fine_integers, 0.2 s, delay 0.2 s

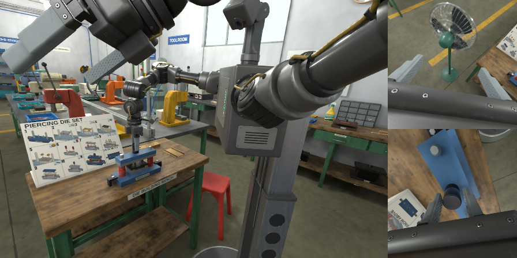R 523 -164 158, 0 0 -100, -56 83 0, 41. L 409 449 530, 80 4 -60, -6 -99 -15, 110. Base. Camera 237 702 536, -1 -96 -29, -100 -1 6
52253,-16396,15837,9139,-30021,7,4105,40890,44943,53036,-27112,1874,-13493,11000,0,0,0

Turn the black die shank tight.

52253,-16392,16331,9068,-30047,8,3895,40870,44936,53048,-27108,1875,-13495,11000,-4,-2,0
